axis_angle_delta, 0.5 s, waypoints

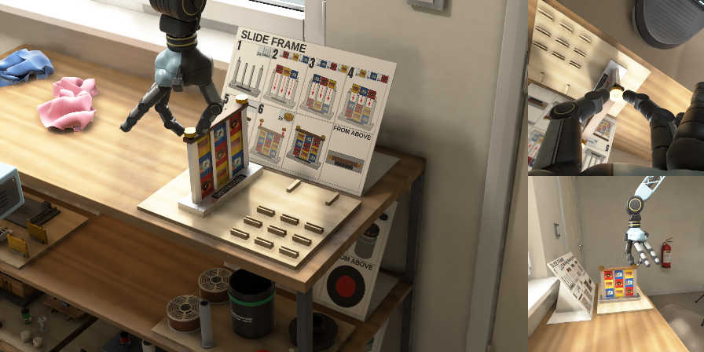R 512 -264 218, 1 0 -100, -38 92 0, 21, tips 0 -23 176, 30 125 157, 0 22 178, -30 121 160. Camera -780 -1180 1075, 73 42 -53, 48 -88 -3

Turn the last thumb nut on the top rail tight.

position: 0.2 0.1 0.0; rotation: 0.00 0.00 -1.00 52.5; gripper: 0.4; thumb: 0.0 0.9 -0.3; index: 0.0 -1.5 1.2; middle: 0.0 -1.5 -0.5; ring: 0.0 -1.3 1.0
